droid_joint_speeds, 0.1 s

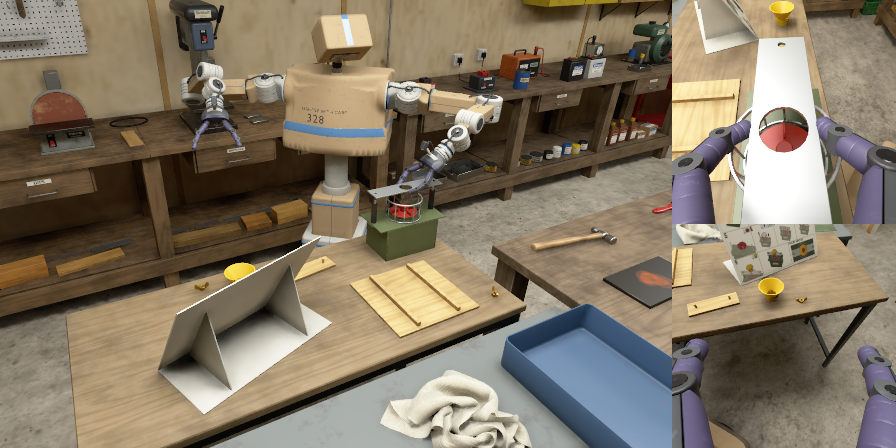R joints 68 77 -34 134 -71 -9 -150, 441 -319 319, 75 32 -57, 40 -92 1, 126, tips 0 -74 146, 0 74 147. L joints 55 87 -54 116 -40 18 166, 420 324 225, 51 -64 -58, -78 -63 1, 51, tips 0 34 146, 0 -34 146. Torso joints 575. Base. Camera 1924 411 924, -85 -18 -49, -21 98 1

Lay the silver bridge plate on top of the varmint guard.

[0.00, 0.00, 0.00, 0.00, 0.00, 0.00, 0.00, 0.00, 0.000, 0.000, 0.000, 0.000, 0.000, 0.000, -0.11, -0.04, -0.08, -0.03, 0.13, -0.06, -0.09, 0.71, 0.000, 0.000, 0.000, 0.000, 0.000, 0.000, 0.000, 0.000, 0.000, 0.00]
